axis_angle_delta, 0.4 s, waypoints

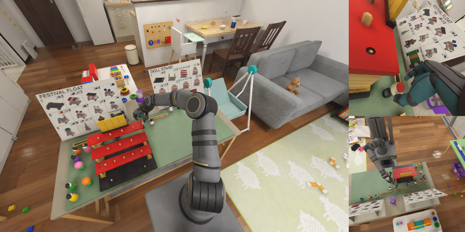R 590 93 89, 0 0 -100, 70 72 0, 25, tips 13 13 105, 13 65 105, 5 37 63. Base. Camera 11 125 728, 60 -28 -74, -42 -91 0

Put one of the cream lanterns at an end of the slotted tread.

position: 0.0 0.0 -2.0; rotation: -0.55 -0.71 0.44 0.1; gripper: 2.5; thumb: 0.0 0.0 0.0; index: 0.0 0.0 0.0; middle: 0.0 0.0 0.0
base: 0.0 0.0 0.0
